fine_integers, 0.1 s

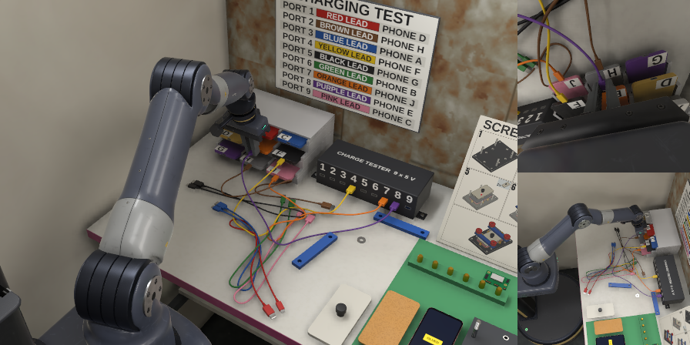R 694 181 69, 24 -2 -97, 1 100 -1, 11. Base. Camera -325 -537 980, 65 44 -62, 55 -83 -2
69429,18105,6925,185,29041,-237,1073,0,0,0

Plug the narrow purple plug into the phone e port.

69335,18107,6732,183,29052,-250,0,-1,-1,-2
